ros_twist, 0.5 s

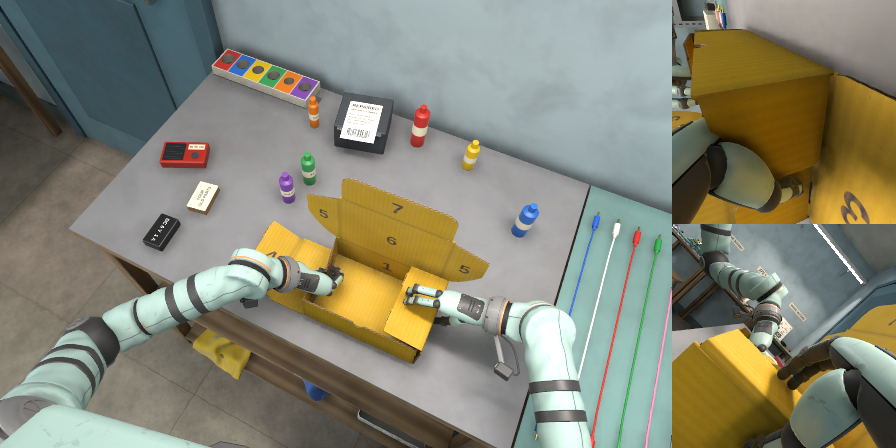R 515 -89 77, -1 57 -82, -2 82 57, 59, tips 12 2 104, 18 74 106, 3 74 105. L 527 109 21, 70 5 -71, -2 100 5, 0, tips 12 -35 104, 15 -45 104, 2 -43 105. Base. Camera 167 -96 903, 46 24 -86, 44 -90 -1

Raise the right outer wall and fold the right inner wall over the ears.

right_twist: {linear: {x: 0.001, y: 0.000, z: -0.028}, angular: {x: -0.23, y: -0.14, z: -0.08}}
right_gripper: {position: 0.038}
right_thumb: {thumb_x: 0.001, thumb_y: 0.009, thumb_z: 0.001}
right_index: {index_x: 0.000, index_y: -0.007, index_z: 0.000}
right_middle: {middle_x: 0.000, middle_y: -0.003, middle_z: 0.000}
left_twist: {linear: {x: 0.000, y: 0.000, z: 0.000}, angular: {x: 0.00, y: 0.00, z: 0.00}}
left_gripper: {position: 0.000}
left_thumb: {thumb_x: 0.000, thumb_y: 0.000, thumb_z: 0.000}
left_index: {index_x: 0.000, index_y: 0.000, index_z: 0.000}
left_middle: {middle_x: 0.000, middle_y: 0.000, middle_z: 0.000}
cmd_vel: {linear: {x: 0.000, y: 0.000}, angular: {z: 0.000}}
